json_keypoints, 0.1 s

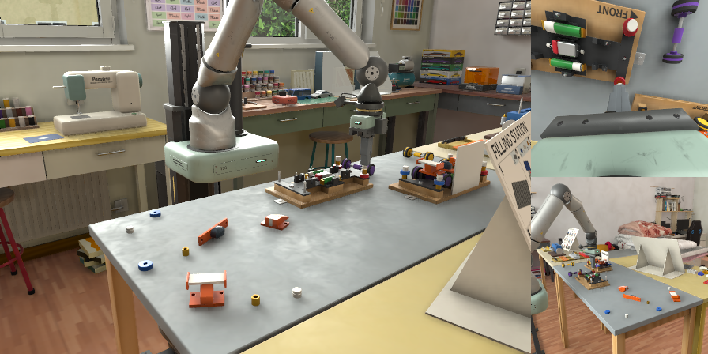R 488 202 77, 1 0 -100, -26 96 0, 0. Camera 1189 -623 373, -77 55 -31, 58 81 0
{"arm": {"points": [487.6, 201.7, 196.8, 490.9, 192.1, 76.8, 485.6, 211.4, 76.8]}}

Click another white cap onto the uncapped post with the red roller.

{"arm": {"points": [489.0, 199.1, 197.8, 491.5, 189.3, 77.8, 486.1, 209.0, 77.8]}}
